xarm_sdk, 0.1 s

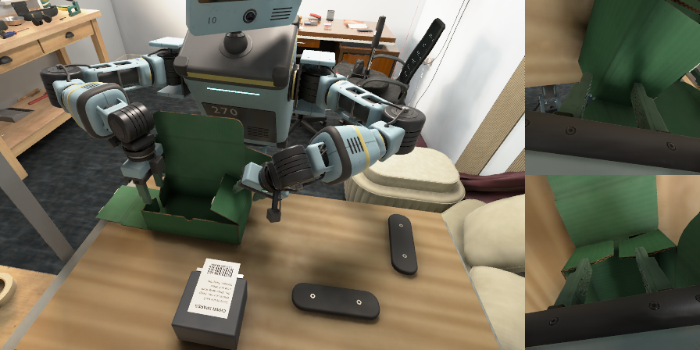R 499 -130 101, 1 1 -100, -100 -1 -1, 56. L 464 119 119, -31 -54 -78, 22 -84 49, 50. Base. Camera 954 248 627, -74 -13 -66, -20 98 3
right.set_servo_cartesian([498.7, -129.7, 100.9, -179.3, 0.3, -89.4])
right.set_gripper_position(436)
left.set_servo_cartesian([464.3, 119.4, 118.9, 147.7, 22.6, 1.0])
left.set_gripper_position(387)
base.move(0.0, 0.0, 0.0)

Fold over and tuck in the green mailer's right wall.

right.set_servo_cartesian([497.9, -133.3, 87.0, -179.9, -0.2, -89.5])
right.set_gripper_position(448)
left.set_servo_cartesian([464.9, 114.9, 113.6, 149.8, 23.0, 1.2])
left.set_gripper_position(389)
base.move(0.0, -0.1, 0.0)
